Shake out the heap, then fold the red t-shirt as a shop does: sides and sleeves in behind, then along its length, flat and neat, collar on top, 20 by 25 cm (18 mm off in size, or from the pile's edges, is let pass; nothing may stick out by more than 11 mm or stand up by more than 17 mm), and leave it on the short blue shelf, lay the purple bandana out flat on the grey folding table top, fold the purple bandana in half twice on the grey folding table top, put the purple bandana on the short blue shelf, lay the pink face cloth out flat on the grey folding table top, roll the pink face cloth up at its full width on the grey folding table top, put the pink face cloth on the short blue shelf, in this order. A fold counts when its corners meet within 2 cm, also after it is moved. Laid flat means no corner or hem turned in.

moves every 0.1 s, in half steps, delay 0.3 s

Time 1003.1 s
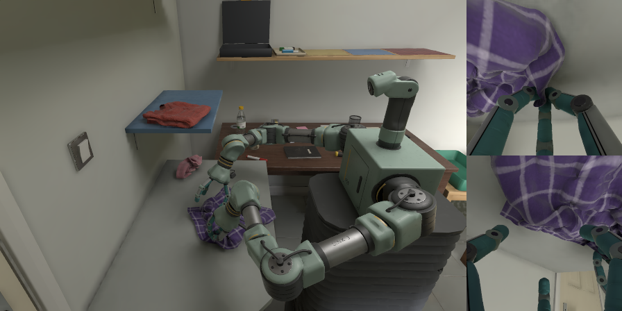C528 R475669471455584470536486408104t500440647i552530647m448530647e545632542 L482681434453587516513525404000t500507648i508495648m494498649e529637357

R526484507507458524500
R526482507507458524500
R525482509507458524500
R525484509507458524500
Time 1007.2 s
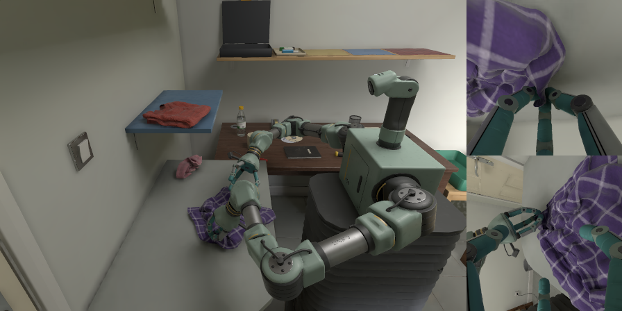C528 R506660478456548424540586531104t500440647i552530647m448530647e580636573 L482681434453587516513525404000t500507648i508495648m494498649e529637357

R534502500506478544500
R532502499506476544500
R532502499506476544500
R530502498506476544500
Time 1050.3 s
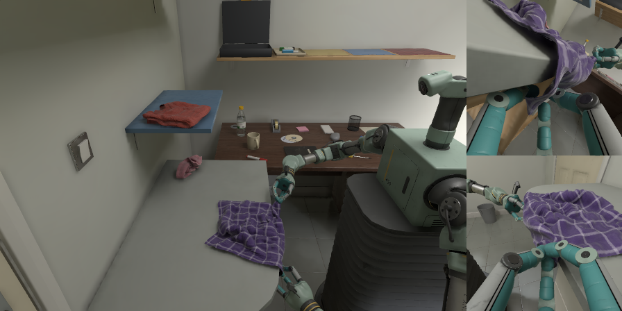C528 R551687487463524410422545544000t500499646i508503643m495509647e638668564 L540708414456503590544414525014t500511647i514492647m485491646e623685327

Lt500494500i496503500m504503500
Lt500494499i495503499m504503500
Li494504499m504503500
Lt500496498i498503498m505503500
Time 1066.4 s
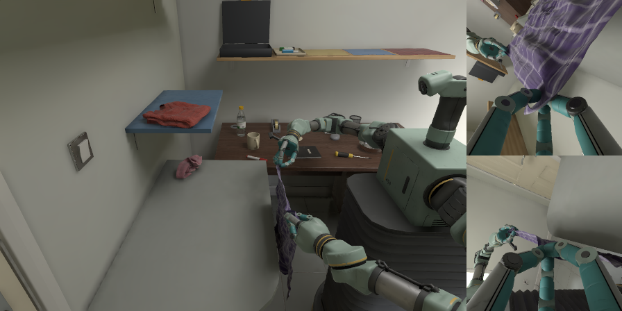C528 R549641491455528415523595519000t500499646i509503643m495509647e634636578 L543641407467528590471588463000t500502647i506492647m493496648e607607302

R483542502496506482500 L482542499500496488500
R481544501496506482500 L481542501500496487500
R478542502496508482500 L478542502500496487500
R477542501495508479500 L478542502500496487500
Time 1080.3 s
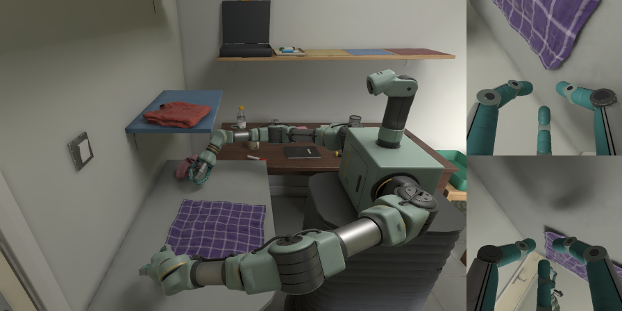C528 R456676514451562438585517449027t500478647i519510647m481510646e556638555 L441675398456563564560574470037t500527647i523487647m477487647e531612344

L497496546488502514500
L500500546488502514500
L503502545488502514500
L504504543487502511500
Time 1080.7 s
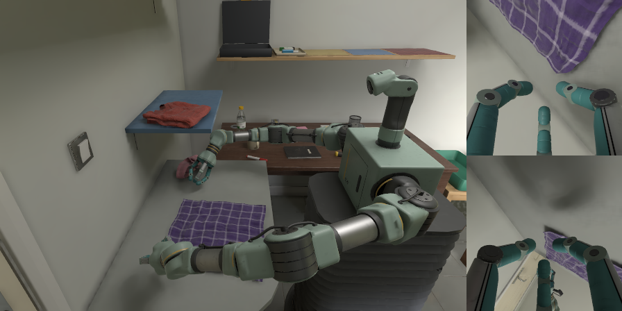C528 R456676514451562438585517449027t500478647i519510647m481510646e556638555 L438675406452563561555576465037t500527647i523487647m477487647e529610348

L504508543487502511500
L504512543486502513500
L503518540486502513500
L503526529487502511500
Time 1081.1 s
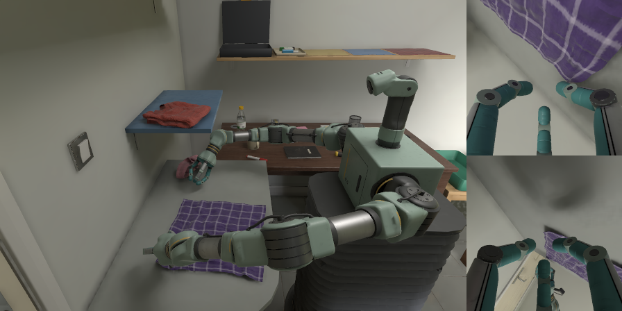C528 R456676514451562438585517449027t500478647i519510647m481510646e556638555 L438675412448563557549577459037t500527647i523487647m477487647e528607352

L499532518491502509500
L499534506
L499526502
L500514500
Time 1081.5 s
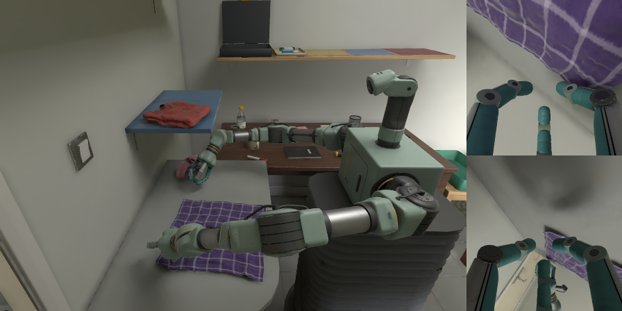C528 R456676514451562438585517449027t500478647i519510647m481510646e556638555 L438679420444564553543577452037t500527647i523487647m477487647e526605359

hold
hold
hold
L504498497
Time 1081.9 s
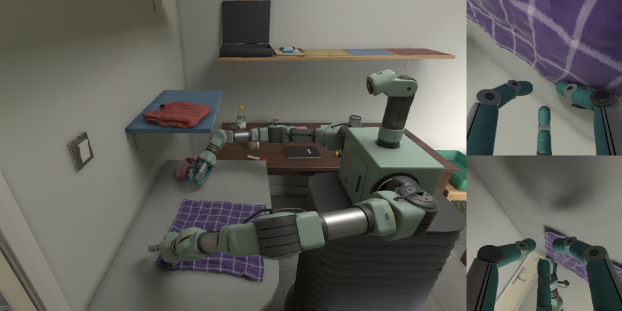C528 R456676514451562438585517449027t500478647i519510647m481510646e556638555 L437684420443564552541577451037t500527647i523487647m477487647e525609360

L504500497
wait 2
L500498496
L497500494
L494500490
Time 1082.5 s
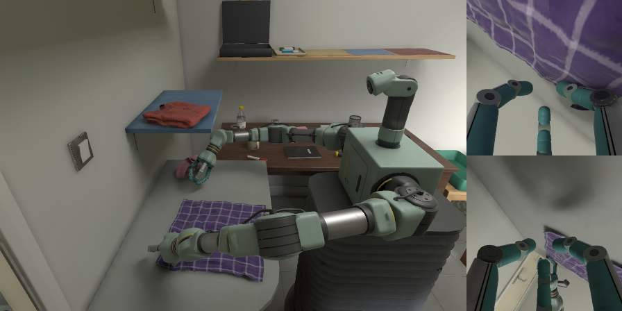C528 R456676514451562438585517449027t500478647i519510647m481511646e556638555 L438684420443564552541577451037t500527647i523487647m477487647e525610361

L491500488
L490498485
L492500486
L492500486
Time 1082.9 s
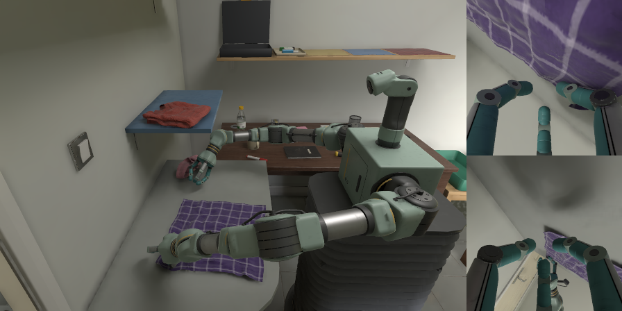C528 R456676514451562438585517449027t500478647i519510647m481511646e556638555 L437685420443564552541577451037t500527647i523487647m477487647e525611360

L492502486
L490500485
L492500486
L492498486
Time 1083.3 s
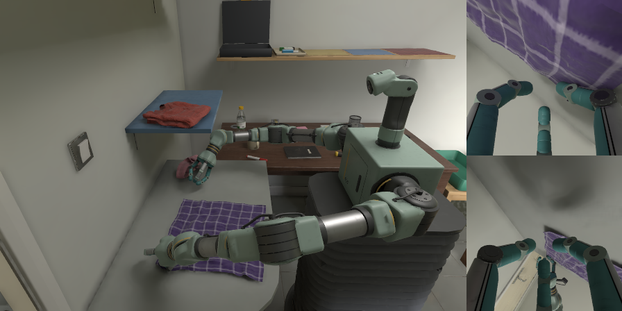C528 R456676514451562438585517449027t500478647i519510647m481510646e556638555 L435685418443564552541577451037t500527647i523487647m477487647e525613360

L492498486
L490498485t500502501
L491498488
L491498488t500503501
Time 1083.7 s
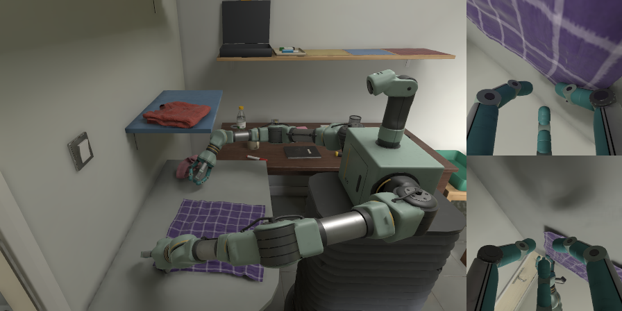C528 R456676514451562438585517449027t500478647i519510647m481510646e556638555 L433685415443564552541577451036t500525646i523487647m477487647e525615360

L491498488
L492500486
L492500486
L493498487t500504501
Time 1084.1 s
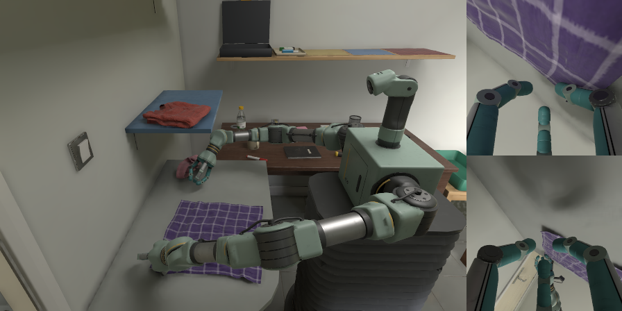C528 R456676514451562438585517449027t500478647i519510647m481511646e556638555 L431685413443564552541577451036t500525646i523487647m477487647e525617361

hold
hold
Lt500505502
hold
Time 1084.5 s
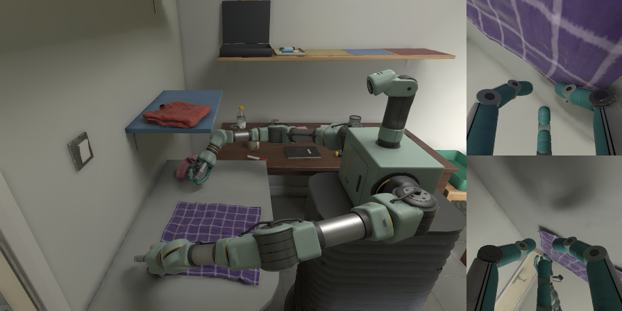C528 R456676514451562438585517449027t500478647i519510647m481511646e556638555 L429686412443564552541577451036t500525646i523487647m477487647e525619361

hold
L504494493
L504488489
L504476480
L507468474
L514460471t500500499
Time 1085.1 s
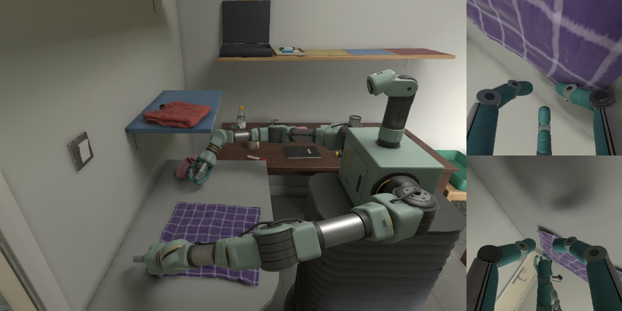C528 R456676514451562438585517449027t500478647i519510647m481511646e556638555 L428685411443564552541577451036t500526647i523487647m477487647e525619362

L520462472t500497499
L527464471t500497499
L530466475
L534468475
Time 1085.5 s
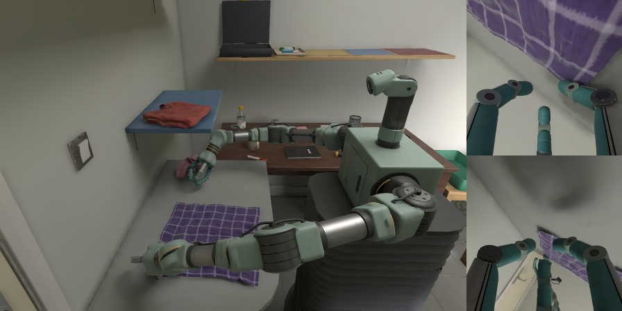C528 R456676514451562438585517449027t500478647i519510647m481511646e556638555 L429681407443564552541577451039t500530648i523487647m477487647e526616358

L537472479
L535478482
L527484488
L517490493
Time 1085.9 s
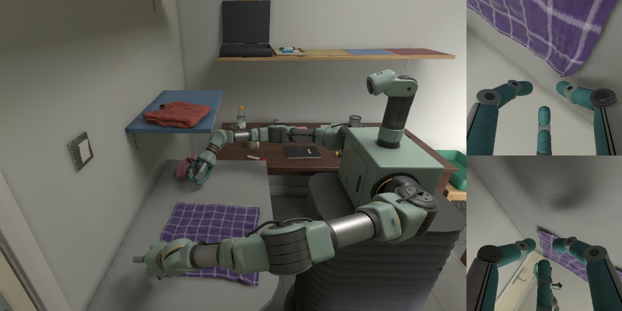C528 R456676514451562438585517449027t500478647i519510647m481510646e556638555 L433676403443564552541577451037t500527647i523487647m477487647e528609351

hold
hold
hold
B499500500
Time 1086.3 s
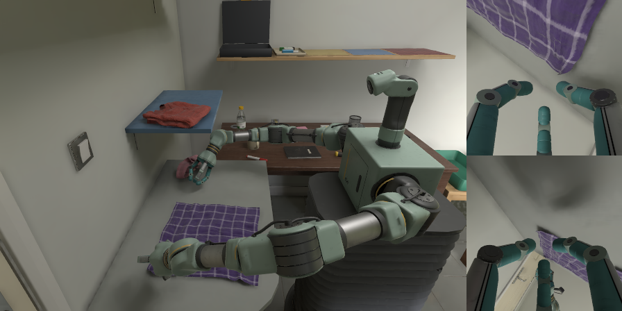C528 R456676514451562438585517449027t500478647i519510647m481510646e556638555 L437673400443564552541577451037t500527647i523487647m477487647e531605346

B490500500
B475500500
B460500500
L517484498499500502500 B454500501
B459500501
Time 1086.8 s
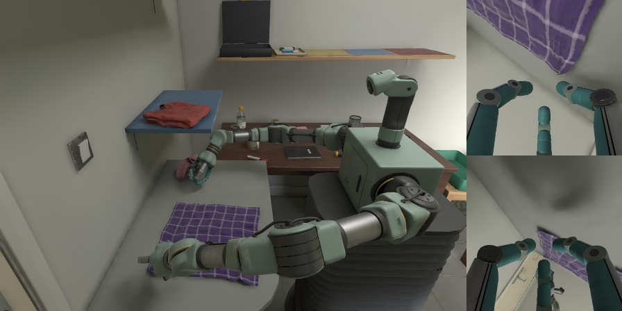C528 R457676514451562438585516449027t500478647i519510647m481510646e557637555 L438674400443564552542577451037t500527647i523487647m477487647e532604346

B474500500
L487512502
hold
hold
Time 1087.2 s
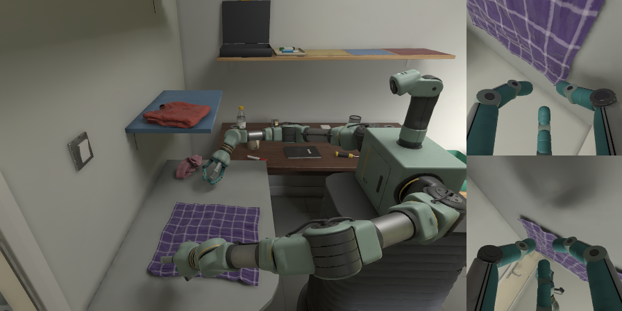C528 R473675513451561438585517450027t500478647i519510647m481511646e574637554 L454672399443564552541577451037t500527647i523487647m477487647e549603344

hold
hold
hold
hold
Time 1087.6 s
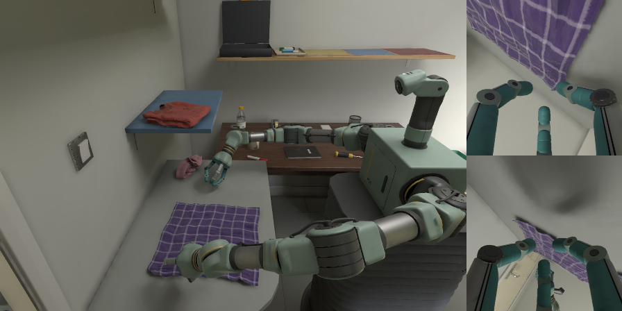C528 R474677512451562438585516449027t500478647i519510647m481511646e575638553 L456675399444565552542576450037t500527647i523487647m477487647e550605346

hold
hold
hold
hold
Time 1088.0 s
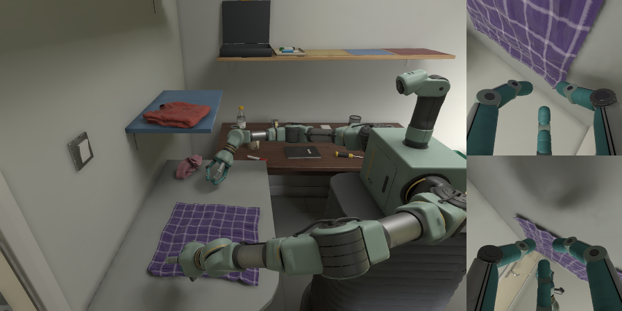C528 R477675513451561438585517449027t500478647i519510647m481511646e576638554 L458673398443564552541576450037t500527647i523487647m477487647e551604345

L505494498
Rt500496500i504502500m497502500 Lt500503500i503498500m496498500
R505496496503496504500t500491500i507505500m493505500 L504494500495506504500
R507492495503494506500 L507490499491512509500m497498500
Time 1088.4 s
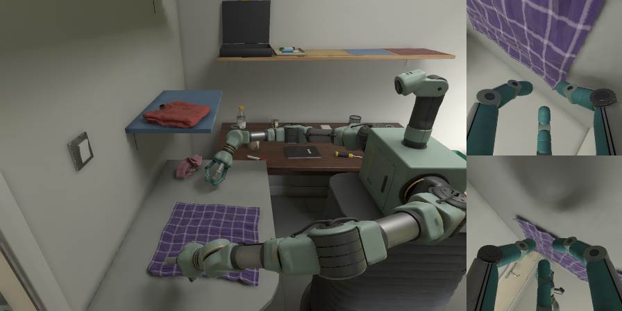C528 R476676513451562438585517449027t500478647i519510647m481511646e576638554 L457673399443564552541576450037t500527647i523487647m477487647e551604345

R512488491508488511500 L510484499485522515500
R516484491511484513500t500499500i502501500 L514478499482528520500
R518484487512482516500m499500500 L515474497478532524500
R517484489514482517500 L517474498477534526500
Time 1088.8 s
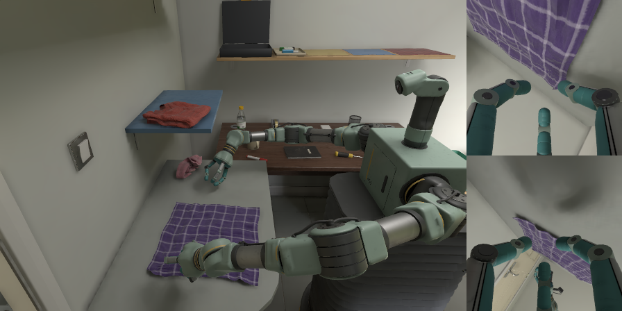C528 R476675512451561438585519451040t500471647i524514647m476514646e576638554 L457673399444564552539576448043t500530647i525485647m474485647e551604345

R518484487513482518500 L517474498477534526500
R518484487513480518500 L516476500477536526500
R517484486511480517500 L517476498475536525500
R517484486512480516500 L517478498475536525500
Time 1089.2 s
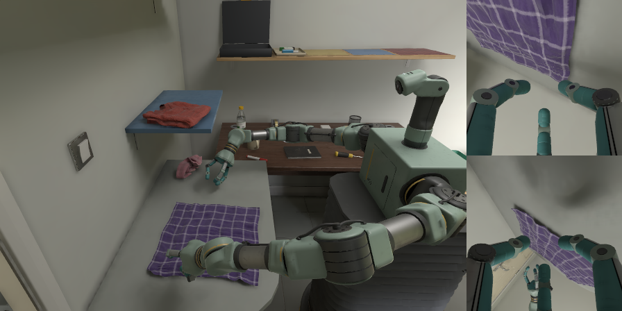C528 R479673511452562438587528461044t500470647i526515647m474515646e578637556 L459669398444563554519573434044t500530647i526485647m474485647e552603341

R517484486514480517500 L519478499475534525500
R517484486514480517500 L517480498477534526500
R518486485514480517500 L519480499477534526500
R518486485511482517500 L519482499478534524500
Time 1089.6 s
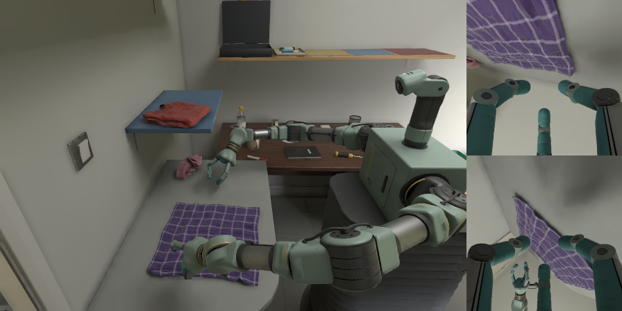C528 R481671509453561437588540473044t500470647i526515647m474515646e579636557 L462666398447563556493563423044t500530647i526485647m474485647e554603338

R518488485511482517500 L519484499476534523500
R517488486513482518500 L518484501476534523500
R517488486514480517500 L518486501475536525500
R517488486514480517500 L520488502477536526500
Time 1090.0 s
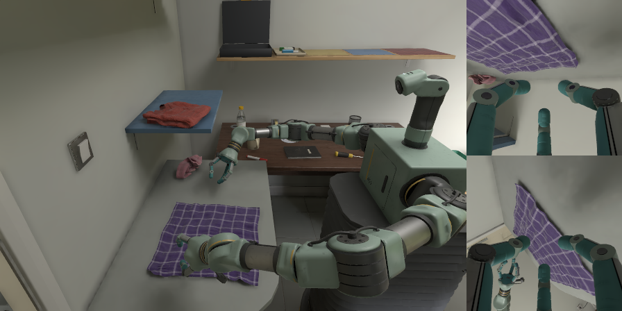C528 R484669506454562436586550487044t500470647i526515647m474515646e580635558 L465663398449563558469550419044t500530647i526485647m474485647e556602335

R516490484512480516500 L519490499477534526500
R516490484512480516500 L522494498477534526500
R516492484513480518500 L519494499478534527500
R516492484513480518500 L519496499480534528500
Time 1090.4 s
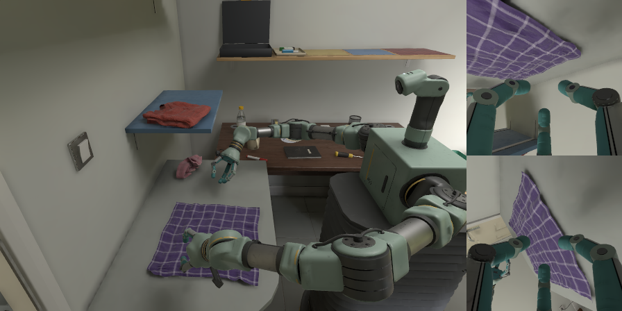C528 R486668504455562436581559500044t500470647i526515647m474515646e581635559 L467661398452564559447532422044t500530647i526485647m474485647e557602334

R516492484511480517500 L516498500480534528500
R514492483511480517500 L518498501480534528500
R514492483511482517500 L517498502482534529500
R515492481510482519500 L518498501481534531500
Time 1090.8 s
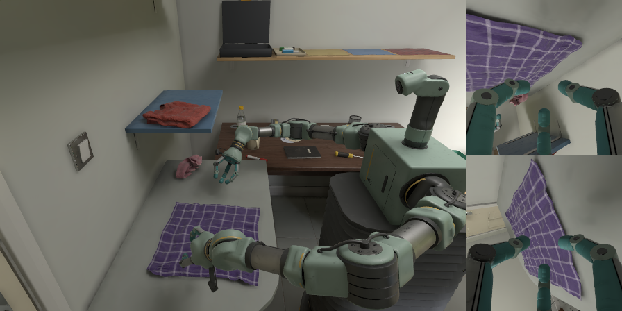C528 R488667501456562435574566514044t500470647i526515647m474515646e582635560 L470660398453564561428513431044t500530647i526485647m474485647e559603331

R517492482511480517500 L518498501481534531500
R515492481511480517500 L520498502481534531500
R515492481511480517500 L520496504482536529500
R513492480511480517500 L520496502482534529500
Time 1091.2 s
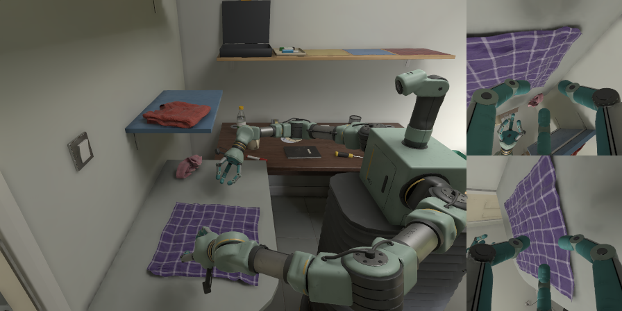C528 R490666498457562435564572526044t500470647i526515647m474515646e582634560 L473661398455563563416492447044t500530647i526485647m474485647e560606329

R515492481510480519500 L520496502482534529500
R515492481510480519500 L519498503482534529500
R516492479511482517500 L520496504482536529500
R513494480511482517500 L519498503483534527500
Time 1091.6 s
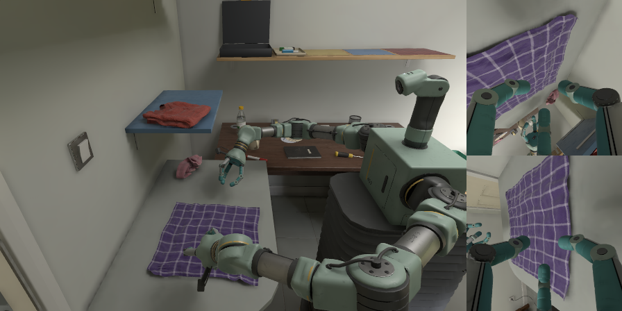C528 R492665495459562434553576538044t500470647i526515647m474515646e583634561 L475661399457563565410472467044t500530647i526485647m474485647e562608326

R510494485 L514498503489524521500
hold
L504496502
hold
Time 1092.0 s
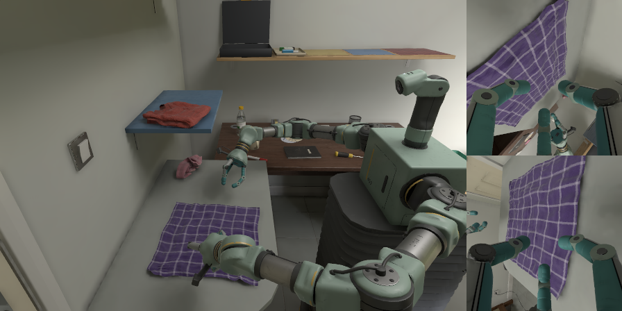C528 R494664492459562433542578547044t500470647i526515647m474515646e583634561 L478661399459562567411456486044t500530647i526485647m474485647e563610325

hold
hold
hold
R502498501
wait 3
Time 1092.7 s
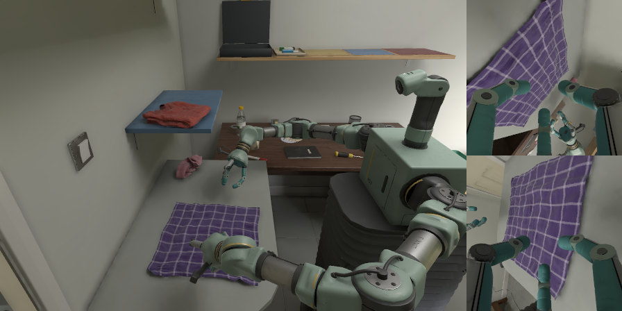C528 R495664491460562433537578550044t500470647i526515647m474515646e583634561 L479661399460562567414450495044t500530647i526485647m474485647e563611324

R505496491503492506500 L509498500492510510500
R509496487507486513500 L514498503488522518500
R513494480511482517500 L519496503483532527500
R513494480513480518500 L520496504482534529500
R513494480513480518500 L519496503481534531500
R514494478511480517500 L518498505481534531500
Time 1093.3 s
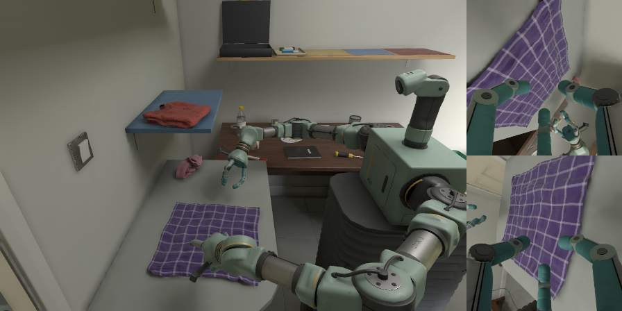C528 R495664490460562432533578552044t500470647i526515647m474515646e582634561 L480661400460562567416446500044t500530647i526485647m474485647e563611324

R514494478511480517500 L518498505481534531500
R513494480511480517500 L518496505482536529500
R513494480510480519500 L518496505482534529500
R513496480510482519500 L518496505482534529500
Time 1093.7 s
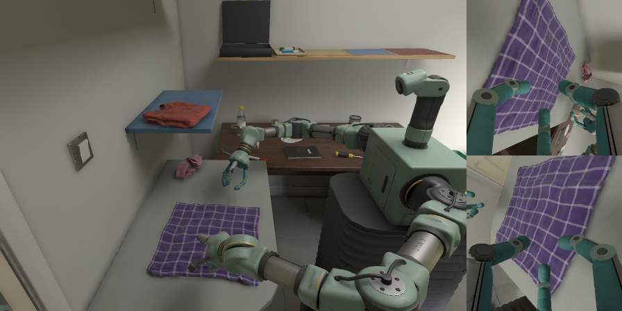C528 R497664487461563433520577560044t500470647i526515647m474515646e582634560 L482661400463563568426435520044t500530647i526485647m474485647e564612323

R513498480511482517500 L518496505481534531500
R514498478511480517500 L518498505481534531500
R514498478511480517500 L519498508484536530500
R515498476510480519500 L520500509487534532500
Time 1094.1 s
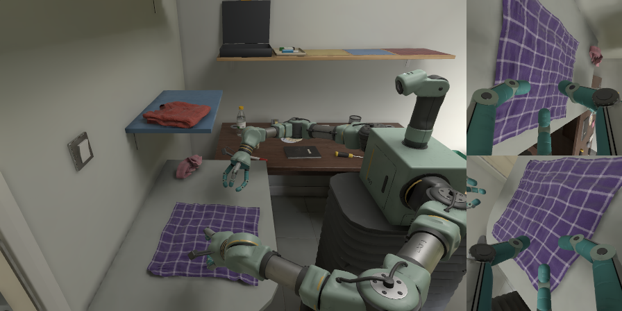C528 R499663484462563432505575566044t500470647i526515647m474515646e582634560 L485661401466564569445427540044t500530647i526485647m474485647e565613322

R515500476510480519500 L522500510489534533500
R516500475508480518500 L524502511489534533500
R516502475508480518500 L525504513487536532500
R517502473508480518500 L525506513487536532500
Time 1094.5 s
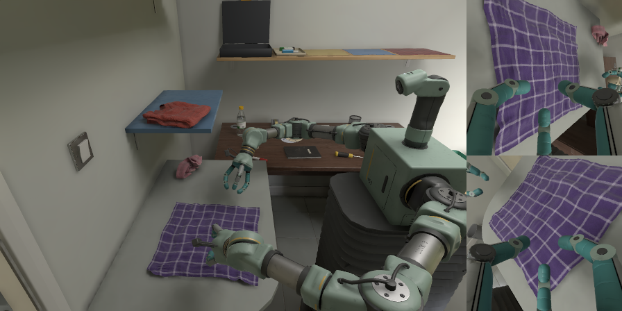C528 R501663480464564432488569571044t500470647i526515647m474515646e581633559 L488661402468565569471424558044t500530647i526485647m474485647e565613322

R517504473510480519500 L524506515487534532500
R517506473510480519500 L524508515489534533500
R517506473510480519500 L522510514489534533500
R514506474508480518500 L522512514489534533500e495510504
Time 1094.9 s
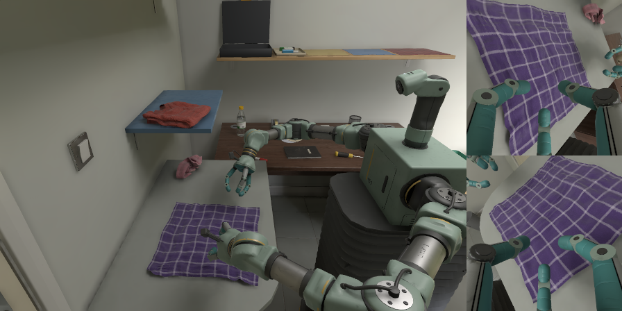C528 R504664475465563431472563572044t500470647i526515647m474515646e580634559 L492662404470564571499425567044t500530647i526485647m474485647e566616321

R514506474508480518500 L521510516489534533500
R513508475508480518500 L521512516487534532500
R515510476508480518500 L521512516486536534500
R513510480510482519500 L518514512486536534500
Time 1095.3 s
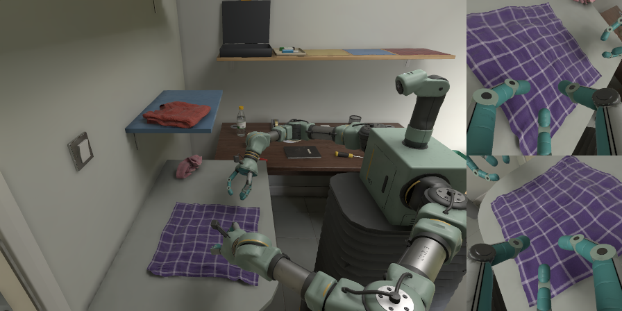C528 R506665471466564431457555572044t500470647i526515647m474515646e579635558 L495664406473563572526432569044t500530647i526485647m474485647e567618320

R514510483510482519500 L517514511489534533500
R513510484510480519500 L515514510489534533500
R512510486508480518500 L516514509489534533500
R510512490508480518500 L514516508487534532500
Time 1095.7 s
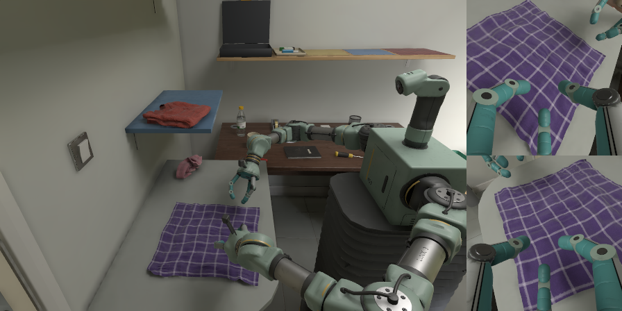C528 R508667467467564430445547569044t500470647i526515647m474515646e578635556 L498666409475564573549443566044t500530647i526485647m474485647e567619320

R513524493508484515500 L513526505490530526500
R514538496507488513500 L514540503493522521500
R513548498 L513550500495514513500
R509548500503496504500 L510546499
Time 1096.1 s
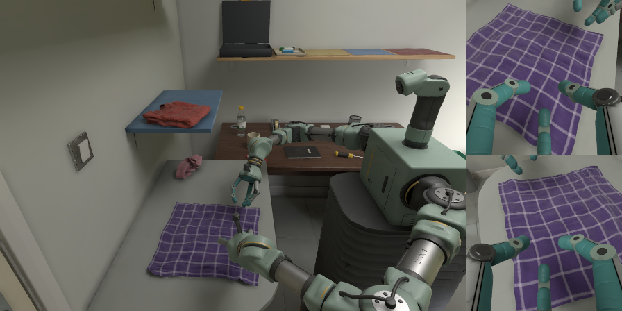C528 R510669464468564430432536564044t500470647i526515647m474515646e578636556 L501669410478564574573461556044t500530647i526485647m474485647e567621321

R506530501 L505530498
R504516500 L503514499
L502502501
hold
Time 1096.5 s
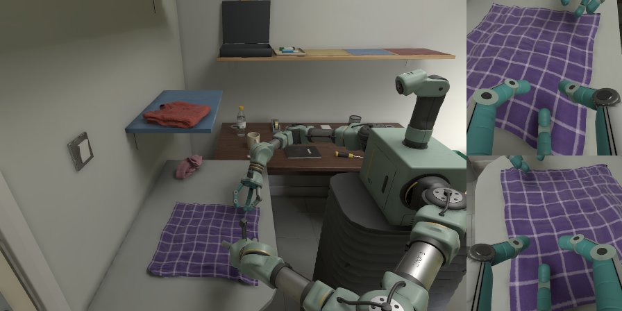C528 R511677464468564430426530561044t500470647i526515647m474515646e579640556 L502677411479564574582471549044t500530647i526485647m474485647e567626321

hold
R502506501 L502506501
R502514501 L502516501
R502524501 L503524499
R502524501498502499500 L503524499501500498500
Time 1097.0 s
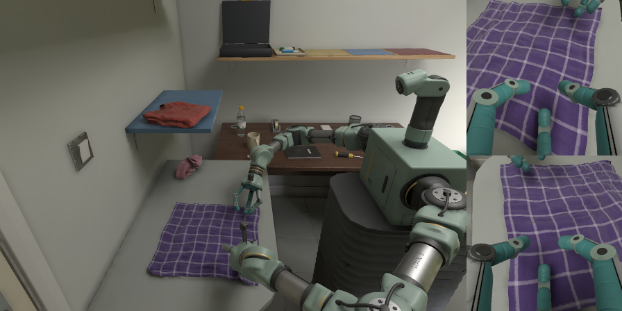C528 R512679464469564430426529560044t500470647i526515647m474515646e579641556 L503679411479564574582471549044t500530647i526485647m474485647e567627321

R502518501 L503516499
hold
hold
hold
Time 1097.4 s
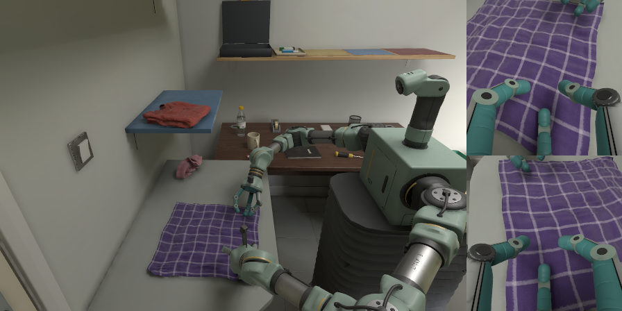C528 R511683464469564430426530560044t500470647i526515647m474515646e580643555 L503683410479565574582471549044t500530647i526485647m474485647e567629321

L502498501
L502500501
R502500501
L502502501
L502504501
R503500499
R503502499 L502504501
hold
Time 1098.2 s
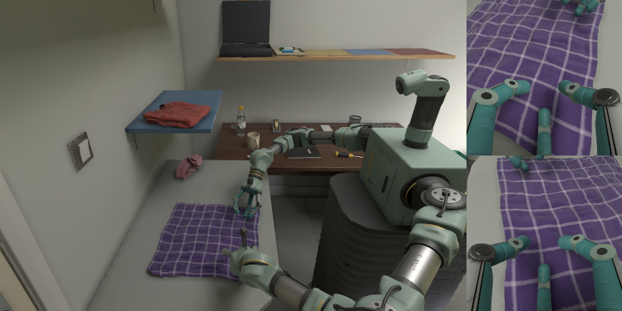C528 R511684464468564430427530561044t500470647i526515647m474515646e580643555 L503684410480564574582470549044t500530647i526485647m474485647e567630322

R503500499 L504502502
R506500501 L507500504m497498501
R511500501m498501501 L515500506
R519500506 L523500508502500501500m496498501
R526498507m497501501 L531500510m495499501
R531498510m496500501 L535500510m494500501
